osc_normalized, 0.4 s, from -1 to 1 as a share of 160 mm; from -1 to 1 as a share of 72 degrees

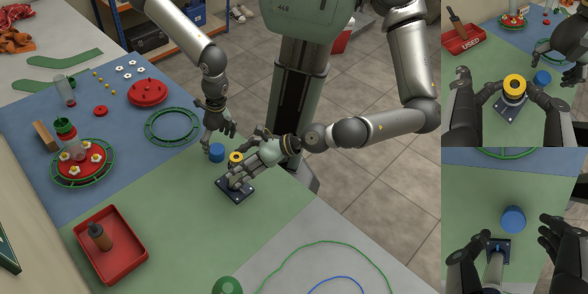R 466 -123 88, -1 1 -100, -97 22 1, 85, tips 0 -52 145, 23 51 146, 0 50 146, -23 50 146. L 556 -8 160, 19 -80 -57, -97 -24 0, 30, tips 0 25 145, 23 -84 143, 0 -23 146, -23 -84 143. Base. Camera 1077 196 862, -58 -29 -76, -45 89 0

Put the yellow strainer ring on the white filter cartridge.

[0.002, 0.000, -0.001, 0.000, 0.000, 0.000, -0.34, 0.000, 0.000, 0.000, 0.000, 0.000, 0.000, 0.000, 0.000, 0.000, 0.000, 0.000, 0.000, 0.003, -0.001, 0.048, 0.000, 0.000, 0.000, 0.50, 0.000, 0.252, 0.123, 0.000, 0.025, 0.022, 0.000, -0.357, 0.309, 0.000, 0.025, 0.022, 0.000, 0.000, 0.000]
